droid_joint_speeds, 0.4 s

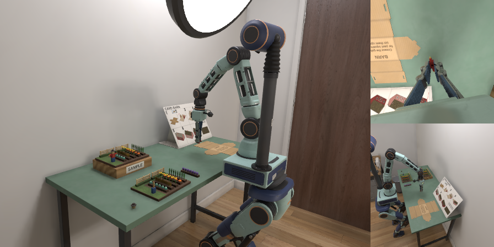R joints -5 13 -17 121 5 46 -28, 412 -75 109, 1 -1 -100, -21 98 -1, 12. Torso joints 287. Base. Camera -480 1224 554, 59 -77 -22, -79 -62 3

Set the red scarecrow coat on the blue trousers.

[-0.36, -0.19, 0.29, 0.23, -0.13, -0.06, 0.15, 1.00, 0.000, 0.000, 0.000, 0.000]
